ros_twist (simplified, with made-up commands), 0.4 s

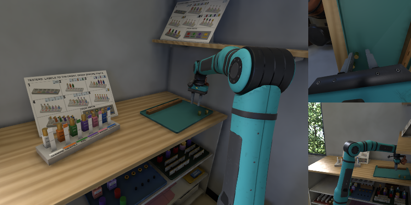R 701 -261 102, 0 1 -100, 84 54 1, 36. Camera -93 339 488, 86 -34 -38, -35 -94 5

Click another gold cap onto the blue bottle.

twist: {linear: {x: 0.002, y: -0.061, z: -0.077}, angular: {x: 0.00, y: 0.00, z: 0.00}}
gripper: {position: 0.036}
